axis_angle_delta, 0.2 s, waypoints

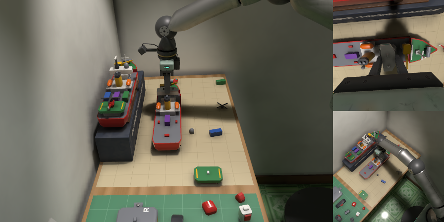R 717 -112 118, 4 0 -100, 1 -100 0, 35. Camera 660 850 649, 6 -83 -55, -100 -3 -6

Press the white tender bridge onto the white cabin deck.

position: 0.1 -0.1 -0.4; rotation: 0.52 -0.42 0.75 0.1; gripper: 3.0
